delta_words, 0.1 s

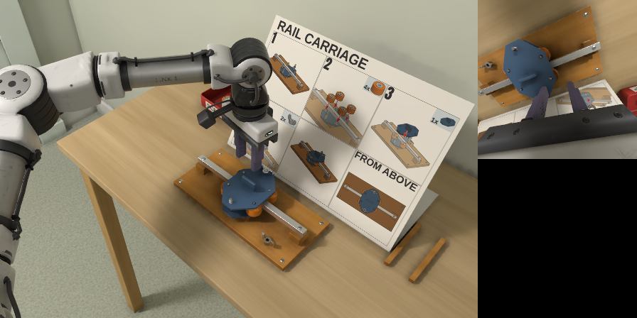R 19 670 661, 0 100 1, -61 0 79, 38. Base. Camera 748, 0 71 70, 100 0 0

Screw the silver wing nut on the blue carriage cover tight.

R right 23 down 1 away 18 tipaway 0 close 1 B500500500
